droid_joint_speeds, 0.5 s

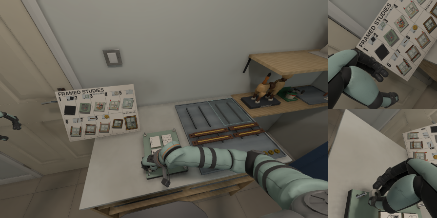R joints 33 33 -62 120 52 -77 43, 313 -1 87, 0 -1 -100, 52 85 -1, 11, tips 13 26 105, 20 50 105, 5 49 105. L joints 34 104 -38 105 115 -52 15, 440 448 311, 0 0 -100, -97 25 0, 30, tips 12 -18 104, 17 -61 105, 4 -61 105. Torso joints 382. Base. Head -12 42. Camera 83 -14 669, 71 -15 -69, -20 -98 1

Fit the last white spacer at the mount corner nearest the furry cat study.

[-0.02, -0.06, -0.04, -0.10, -0.06, 0.07, -0.06, 1.00, 0.000, 0.000, 0.000, 0.000, 0.000, 0.000, 0.000, 0.000, 0.000, 0.00, 0.00, 0.00, -0.01, 0.00, 0.00, 0.00, 0.62, 0.000, 0.000, 0.000, 0.000, 0.000, 0.000, 0.000, 0.000, 0.000, 0.000, 0.000, 0.000, 0.000, 0.00, 0.00]
